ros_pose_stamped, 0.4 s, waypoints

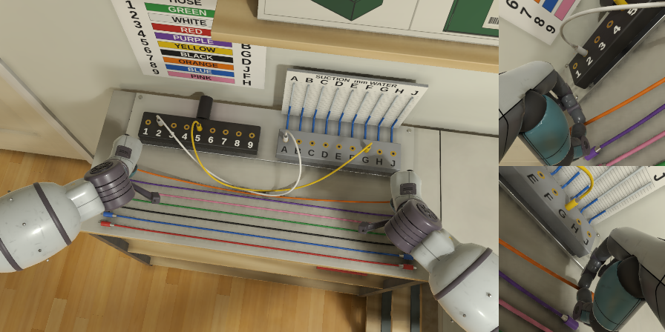R 827 -342 44, 3 -33 -94, 100 4 1, 0, tips 24 49 134, 29 67 135, 9 56 78. L 807 383 45, -1 34 -94, -100 -4 0, 0, tips 23 -48 134, 28 -65 136, 9 -56 78. Base. Camera 478 -9 1094, 34 6 -94, 16 -99 -1
right_pose: {position: {x: 0.8271, y: -0.3421, z: 0.0439}, orientation: {x: 0.685, y: 0.708, z: -0.112, w: 0.126}}
right_gripper: {position: 0.0000}
right_thumb: {thumb_x: 0.0243, thumb_y: 0.0488, thumb_z: 0.1339}
right_index: {index_x: 0.0287, index_y: 0.0667, index_z: 0.1352}
right_middle: {middle_x: 0.0088, middle_y: 0.0560, middle_z: 0.0782}
left_pose: {position: {x: 0.8072, y: 0.3826, z: 0.0449}, orientation: {x: -0.712, y: 0.681, z: 0.122, w: 0.120}}
left_gripper: {position: 0.0000}
left_thumb: {thumb_x: 0.0232, thumb_y: -0.0480, thumb_z: 0.1337}
left_index: {index_x: 0.0279, index_y: -0.0653, index_z: 0.1358}
left_middle: {middle_x: 0.0085, middle_y: -0.0561, middle_z: 0.0781}
base: {forward: 0.0000, left: 0.0000, turn_left: 0.000}

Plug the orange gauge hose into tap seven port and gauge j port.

right_pose: {position: {x: 0.8430, y: -0.3360, z: 0.1102}, orientation: {x: 0.696, y: 0.717, z: -0.015, w: 0.025}}
right_thumb: {thumb_x: 0.0261, thumb_y: 0.0657, thumb_z: 0.1240}
right_index: {index_x: 0.0303, index_y: 0.0516, index_z: 0.1263}
right_middle: {middle_x: 0.0088, middle_y: 0.0560, middle_z: 0.0784}
left_pose: {position: {x: 0.8269, y: 0.3447, z: 0.1110}, orientation: {x: -0.722, y: 0.691, z: 0.019, w: 0.023}}
left_gripper: {position: 0.0005}
left_thumb: {thumb_x: 0.0266, thumb_y: -0.0650, thumb_z: 0.1248}
left_index: {index_x: 0.0308, index_y: -0.0493, index_z: 0.1259}
left_middle: {middle_x: 0.0086, middle_y: -0.0562, middle_z: 0.0779}
